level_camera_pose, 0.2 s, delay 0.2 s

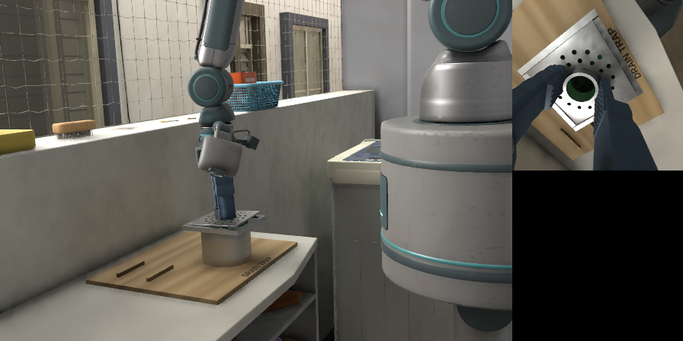R -70 271 1101, 6 100 2, 21 1 -98, 40. Camera 1232, -1 17 99, 100 4 0
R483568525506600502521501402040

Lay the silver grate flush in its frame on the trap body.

R482569525502600501521501402030
